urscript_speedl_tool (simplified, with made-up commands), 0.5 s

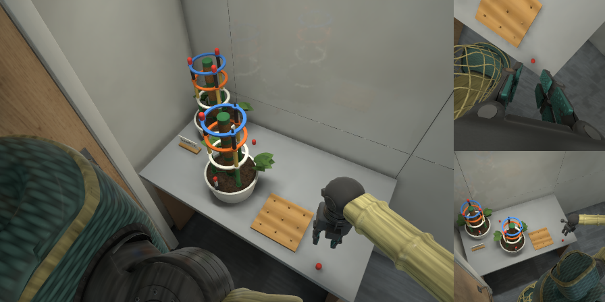R 208 800 320, -1 100 1, 97 1 -26, 36. Base. Camera 1051, -8 77 64, 100 10 0

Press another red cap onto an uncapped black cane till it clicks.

speedl(in_tool([-0.018, 0.033, 0.227, 0.00, -0.01, 0.21]), a=5)
rq_move(173)
set_base([0.000, 0.000, 0.000])
